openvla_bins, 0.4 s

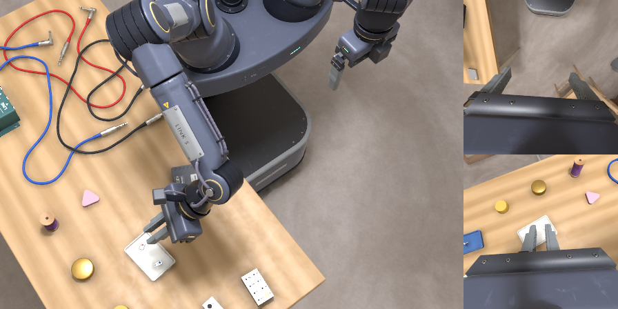R -165 164 1238, -65 51 56, -31 -86 41, 16. L 247 -170 1188, -3 45 89, 80 -52 29, 110. Camera 1280, 3 -45 -89

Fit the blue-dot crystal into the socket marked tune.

137 158 135 122 102 108 36 128 128 128 128 128 128 255
